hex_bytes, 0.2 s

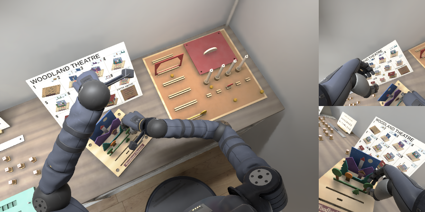R -137 977 237, -21 97 -11, -73 -8 68, 12, tips 14 33 125, 24 60 125, 6 60 125, -10 41 66, -21 38 59. L -201 698 300, 0 100 0, 56 0 -83, 30, tips 15 -24 124, 21 -69 126, 4 -69 125, -12 -70 122, -27 -72 109. Base. Camera 1083, 0 94 33, 100 0 0

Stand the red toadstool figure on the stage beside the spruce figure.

80581371B800800800DFF800800800800800800800800800800800800800800800800800800800800800B20800800800800800800800800800800800800800800800800800800
